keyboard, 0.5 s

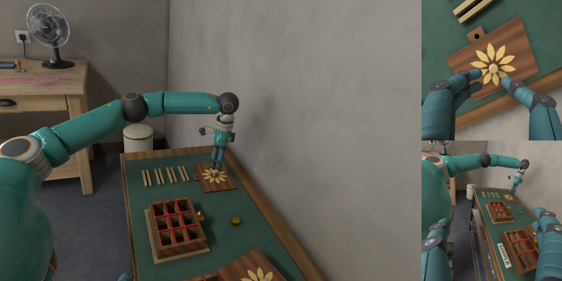R -139 359 191, 5 29 96, 96 -28 4, 126, tips 0 -75 146, 12 74 147, -12 74 147. L 88 549 801, -1 100 1, 24 0 97, 30, tips 0 24 145, 12 -23 147, -12 -23 146. Base. Camera 1481, 5 50 87, 99 -11 0

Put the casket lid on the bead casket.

L> a4 f25 w6 q1
